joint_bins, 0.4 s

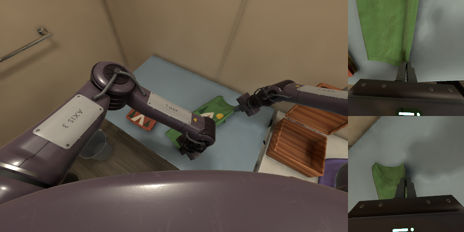R joints 81 61 -120 78 -30 8 -13, 543 -383 843, 31 21 -93, -76 -53 -37, 4. L joints 81 -15 -123 89 -70 -16 141, 325 -63 843, 18 13 -97, -80 -56 -23, 3. Torso joints 821. Base. Camera 123 -7 1516, 50 -2 -86, -5 -100 0

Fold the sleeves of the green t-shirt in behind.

118 135 126 129 146 130 122 2 110 121 130 115 118 114 129 1 129 128 128 128
